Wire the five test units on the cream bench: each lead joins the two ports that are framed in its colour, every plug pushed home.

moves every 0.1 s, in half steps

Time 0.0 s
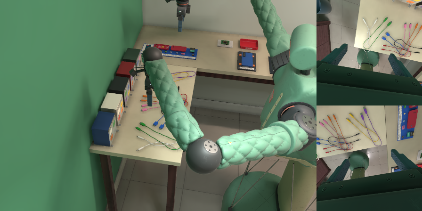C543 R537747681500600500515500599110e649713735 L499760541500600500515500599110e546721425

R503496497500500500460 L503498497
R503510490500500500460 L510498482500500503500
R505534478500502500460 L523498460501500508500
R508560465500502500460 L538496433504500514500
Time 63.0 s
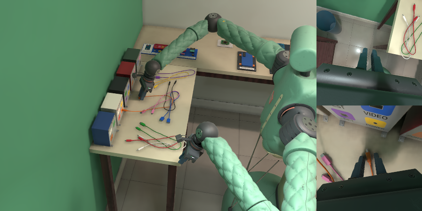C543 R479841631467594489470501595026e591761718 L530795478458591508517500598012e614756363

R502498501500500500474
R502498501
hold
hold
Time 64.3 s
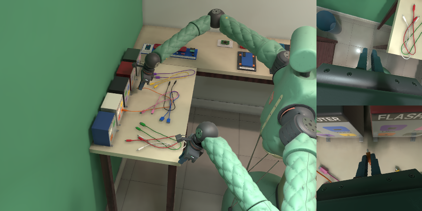C543 R478833643466594499496500600010e595755721 L530794477458590508517500598012e614756363

R491502555500532500500
R482496543500524500500
R481496529500516500500
R487496513
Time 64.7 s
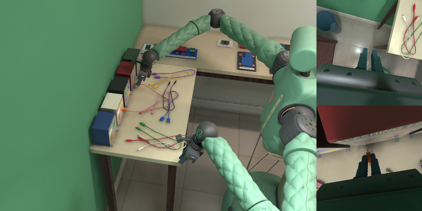C543 R474833654467594506517500598010e595755721 L530795477458591508517500598012e614756363

hold
hold
hold
hold
hold
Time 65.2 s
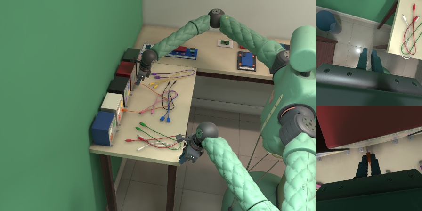C543 R473833654466594506518500598010e595755721 L531795477458591508517500598012e614756363

R497498503
R493498505
R492498504
R490498502
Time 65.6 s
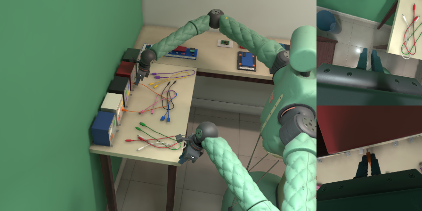C543 R472833655466594506518500598010e594756720 L530795477458591508517500598012e614756363

R490498502
R491498505
R491498505
R488498505
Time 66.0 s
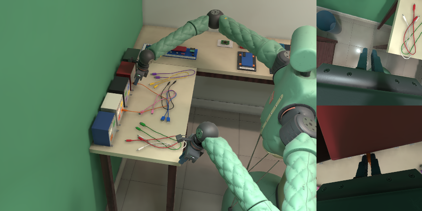C543 R470833655467594506518500598010e593756719 L531795477458590508517500598012e614756363

R485498506
R485498506
R484498507
R478498508
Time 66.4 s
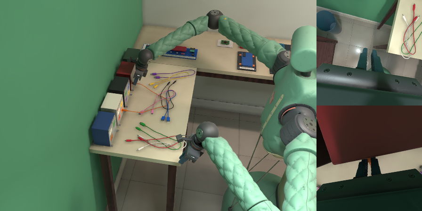C543 R469833655469595506518500598010e592756718 L531795477458590508518500598012e614756363

R502500501500500500500
R502498501502500504500
R502498501
hold
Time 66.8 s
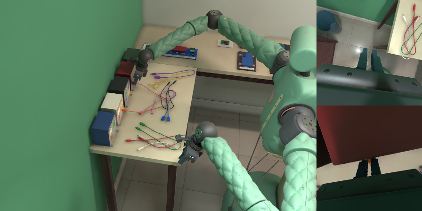C543 R469833655468595506518499598010e592756718 L530795478458591508517500598012e614756363

hold
hold
R502498501499500504500
R504498501
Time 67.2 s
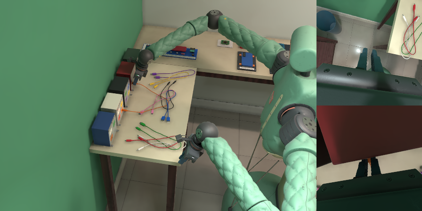C543 R469833655467594506518500598010e592756718 L530795477458591508517500598012e614756363

R506498502500500503500
hold
hold
R504498501500500500515
hold
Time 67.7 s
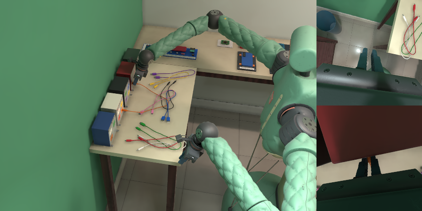C543 R469833655466594506518500598010e593756719 L530795477458591508517500598012e614756363

hold
hold
R504488501
R507474501
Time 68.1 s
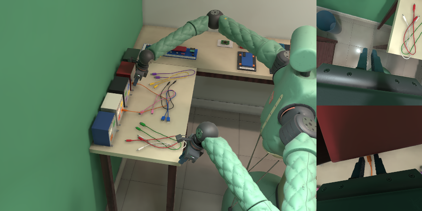C543 R469833655466594506518500598025e593756719 L531795477458591508517500598012e614756363

R517466501500494500500
R535470506500484500500
R549482507500472500504
R557496506498466499500
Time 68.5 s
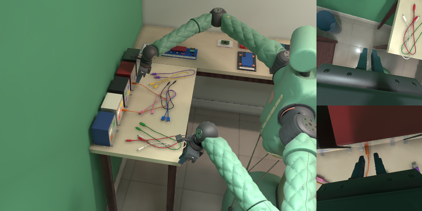C543 R475827656466594503507499600025e599754723 L531795477458591508517500598012e614756363

R562506507498462499500
R562508507500462500500e547506529
R560508506500462500500
R561508505500460500500
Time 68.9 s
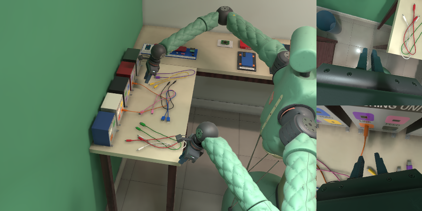C543 R488829657466594494480499598029e610756730 L531795478458591508517500598012e614757363

R560512506498462499500
R557514506498464499500
R546516505500472500500
R533520504500480500500
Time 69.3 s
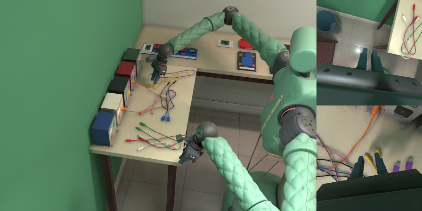C543 R499832658469594485456500590029e620759735 L531795478458590508517500598012e614757363

R522516502
R510508501500496500500
hold
hold
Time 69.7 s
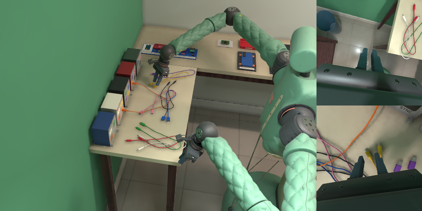C543 R501835658470594484451500587029e622760736 L530795478458591507517500598012e614757363

hold
R500498500498504499505
R500504500498510499500
R497508500500514500500
R498510499500514500500
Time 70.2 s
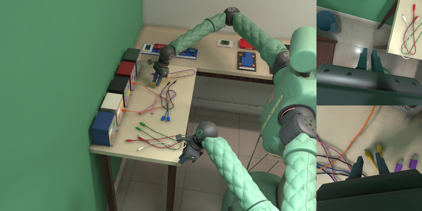C543 R501836658470594485457500590034e621760736 L531795478458591508517500598012e614757363

R498508499500514500500e484498494
R500508500500516500500 Le490494502
R500508500499514502500
R503514500500510500500
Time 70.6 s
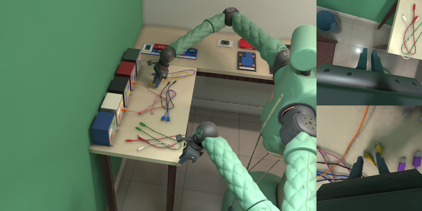C543 R501839658468594488466501594034e620761735 L531795478458591507517500598012e614756363

R500506500
R502508501500502500500
R503508503500502500500
hold
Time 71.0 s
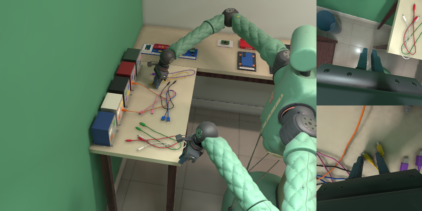C543 R500841658468594489469500595034e619761735 L530795478458591508517500598012e614756363

hold
R501496498500500500466
hold
hold
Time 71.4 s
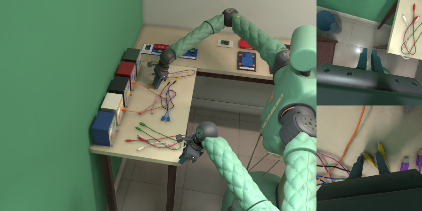C543 R500841658468594489469500595028e619761735 L531795478458591508517500598012e614756363

hold
hold
hold
hold
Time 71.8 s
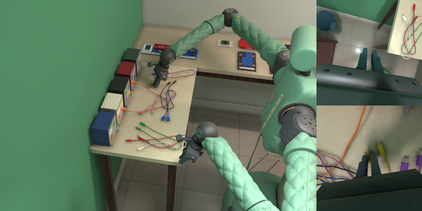C543 R500841658468594489469500595010e619761735 L531795478458591508517500598012e614756363

hold
R498472499500504500500e491488495 Le490500502
R495446493500508500500e484478491
R482424475502516501500e469470484
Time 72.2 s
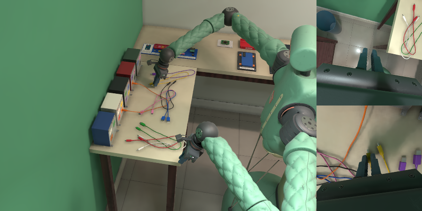C543 R500836657468594490472500596010e619759735 L530795478458591507517500598012e614756363

R468422455502526501500e444470471 Le492496504
R449442436500530500500e419474456
R434472429500532500500
R428508434500532500500
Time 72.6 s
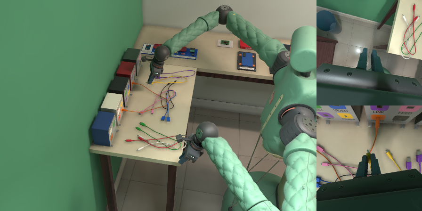C543 R490825646466594497491500600010e605753727 L531795477458591507517500598012e614757363

R425526437500532503500
R430534446500530503500
R435532453499526502500
R448520472499518502500
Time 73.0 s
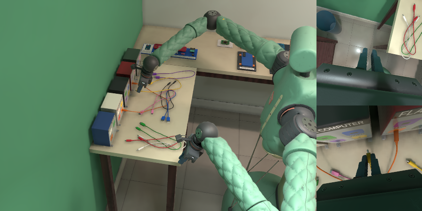C543 R474831634466594504513500599010e587756714 L530795478458591508517500598012e614756363

R459510487500510503500
R478500498
hold
R503496503500500500500
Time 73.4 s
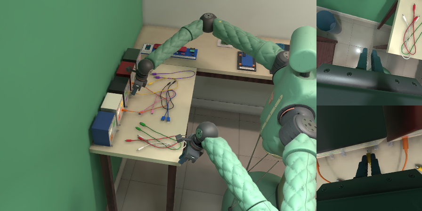C543 R469833632466594506517500598010e582757710 L530795478458591508517500598012e614756363

hold
R502498501
R497498500
R493496502498500499500
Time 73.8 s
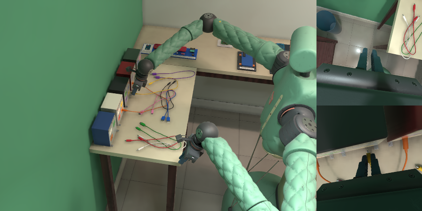C543 R468833632466594506517500598010e582757709 L530795477458591508517500598012e614756363

R490496502
R492496504
R492498504e483498483
R491496505e484502484 Le490494502
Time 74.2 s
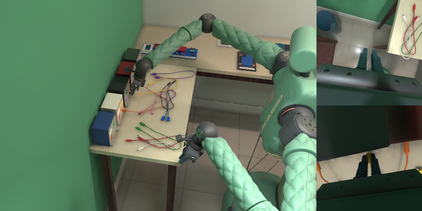C543 R466833632467594506517500598010e581756708 L530795477458591508517500598012e614757363

R488496505e486502486
R485498506e486506486 Le490494502
R482498506
R479498506
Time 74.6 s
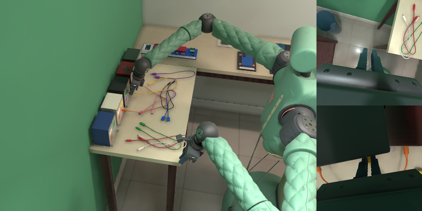C543 R465833632468595506517500598010e579756707 L531794477458590508517500598012e614756363

R479498506
R478498508
R502498501500500503500
hold
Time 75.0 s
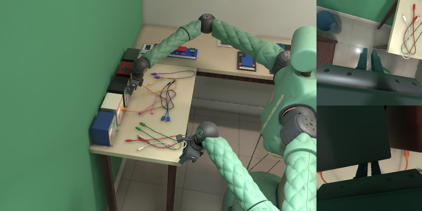C543 R464833633469595505518500598010e579756707 L531795477458591508517500598012e614756364

hold
R502498501
hold
hold
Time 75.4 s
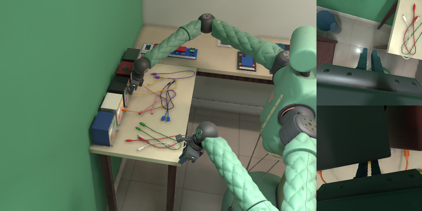C543 R464833633468595506518500598010e579756707 L530795477458591508517500598012e614756363

R502498501500502503500
R504498501
R504498501500500503500
hold
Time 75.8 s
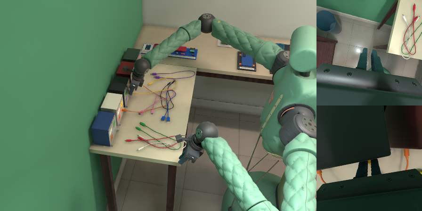C543 R464833633467594506518500598010e580756707 L530795477458591508517500598012e614756363

hold
R504496501500500500515
hold
hold
hold
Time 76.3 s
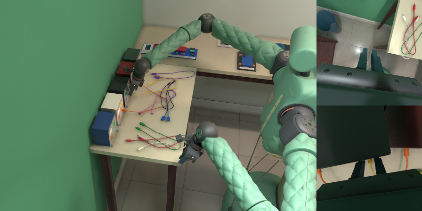C543 R464833633467594506518500598025e580756708 L530795477458591508517500598012e614756363

hold
L502498501
R504490501
R507474501
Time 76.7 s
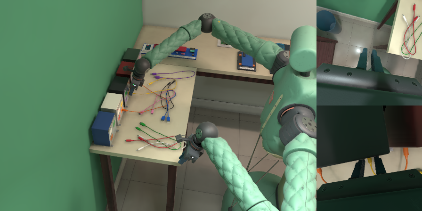C543 R465832633467594506518500598025e580756708 L530795477458591508517500598012e614756363

R517464514
R533468535498498499500
R549480560500498497495
R560496574500498497500
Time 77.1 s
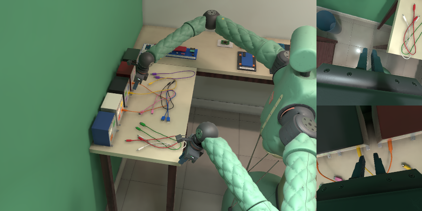C543 R472826641468594506517500599020e587754714 L531795477458591508518500598012e614756363

R565506581498496496500e566502552
R567508579498496496500e564508548
R568506581500496494500e569506548
R570510582500496494500
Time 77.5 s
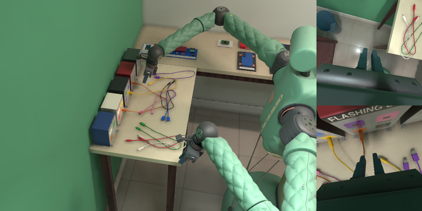C543 R484828655470595504514500599020e603754726 L530795477458590508517500598012e614756363

R567510579498496496500
R567506579498496496500
R563508577501496496500
R559510573501498496500
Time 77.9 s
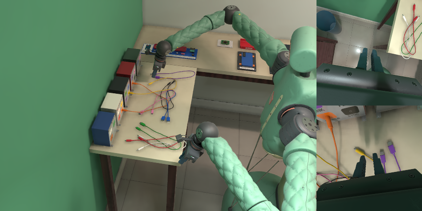C543 R499831674473596503511500599020e620757735 L531795478458590508517500598012e614757363

R548516558500498497500e546508520
R533520538e525506511
R519516518
R509510508
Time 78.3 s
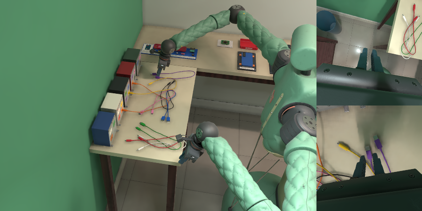C543 R505834681474596502510500599020e629758739 L531795478458591507517500598012e614755363

hold
hold
hold
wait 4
R501498498
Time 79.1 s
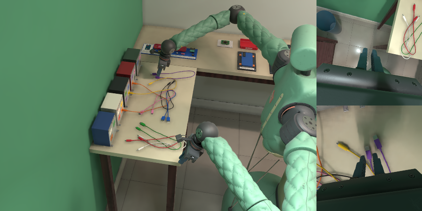C543 R505835681474596503511500599020e629758739 L530795478458591507517500598012e614755363

R501504498501498498500
R501508498
R500510500500498500500
R500508500500498500500
